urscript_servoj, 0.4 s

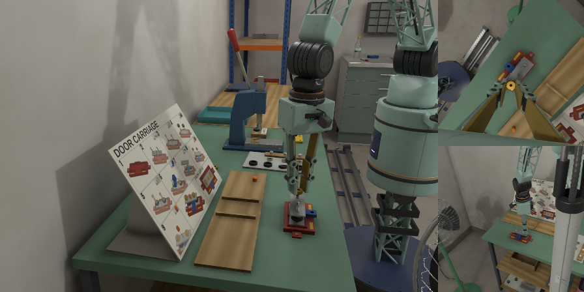R joints -54 42 111 0 27 -66, 459 580 890, 0 0 -100, 87 50 0, 24. Torso joints 145. Base. Camera 505 1465 1338, 19 -91 -36, -98 -20 -1
servoj([-0.9350, 0.7327, 1.9347, -0.0065, 0.4770, -1.1551])
rq_move(220)
set_torso([0.145])
set_base([0.000, 0.000, 0.0000])

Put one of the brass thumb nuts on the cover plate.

servoj([-0.9317, 0.7317, 1.9373, -0.0055, 0.4755, -1.1597])
rq_move(233)
